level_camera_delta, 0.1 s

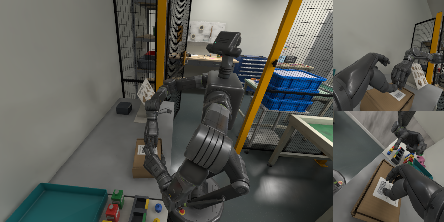R -40 599 663, 0 100 -2, 7 -2 -100, 24, tips 15 27 124, 21 66 125, 4 67 125, -12 67 122, -28 69 109. L -24 525 528, -7 26 96, 74 66 -13, 70, tips 15 -4 125, 24 -89 126, 7 -90 126, -10 -41 66, -22 -39 60. Base. Camera 1523, 3 49 87, 100 -5 0

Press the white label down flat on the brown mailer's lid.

R500500500500500500499t500499500i500500500r500500500l500500500 L500500500t500500500i500500500m500500500r500500500l501500500 B500500500
